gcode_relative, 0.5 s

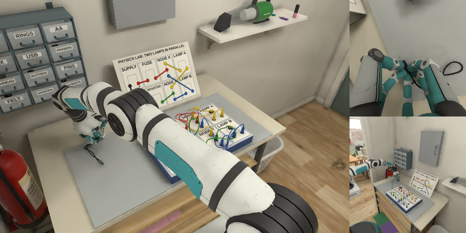R 790 124 60, 8 -28 -96, -27 92 -29, 15, tips 0 -26 133, 12 -4 141, 7 9 148, -6 8 147, -9 -4 140. Base. Camera -35 255 811, 66 -41 -63, -52 -85 1

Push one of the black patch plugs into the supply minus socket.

G91 G1 X0.0 Y0.0 Z0.0 A0.0 B0.0 C0.0 S0.0
M100 (thumb) 0.0 17.4 7.1
M100 (middle) -4.0 -5.2 -3.2
M100 (ring) 2.2 -4.1 -2.4
